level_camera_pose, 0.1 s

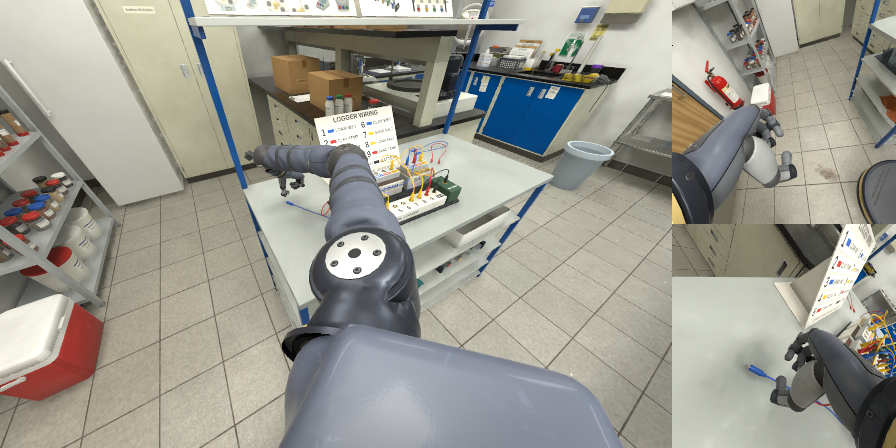R -175 504 745, 0 100 0, 53 0 85, 15, tips 18 25 106, 17 68 108, 6 44 74, -10 40 66, -21 39 60. L -507 328 -266, 24 94 25, 72 1 -70, 14, tips 17 -27 107, 17 -68 108, 6 -43 74, -10 -41 66, -21 -39 60. Base. Head -76 42. Camera 572, 0 67 74, 100 0 0
R456626436500600500553500585015t500500500i500500500m500500500r500500500l500500500 L373582183524594525572501430014t500500500i500500500m500500500r500500500l500500500 B500500500 E500500

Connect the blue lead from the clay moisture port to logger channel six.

R455634438500600500552500585015r500500499l501500499 Ll501500500 E501500
